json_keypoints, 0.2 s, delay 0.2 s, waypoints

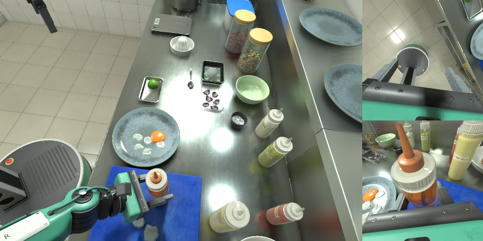R 513 -678 107, 87 -23 -44, -22 -97 8, 57. L 493 -91 304, 0 0 -100, 0 -100 0, 110. Camera 435 -794 672, 38 38 -84, 78 -62 7
{"right": {"points": [408.7, -650.3, 159.9, 521.1, -641.0, 103.7, 503.9, -716.0, 109.7]}, "left": {"points": [493.5, -91.3, 424.2, 493.2, -156.2, 304.1, 493.3, -26.2, 304.3]}}

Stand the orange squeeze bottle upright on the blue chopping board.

{"right": {"points": [407.6, -651.1, 147.4, 520.1, -646.3, 91.9, 499.9, -716.9, 93.5]}, "left": {"points": [493.1, -91.1, 424.4, 493.0, -156.2, 304.4, 493.0, -26.2, 304.4]}}
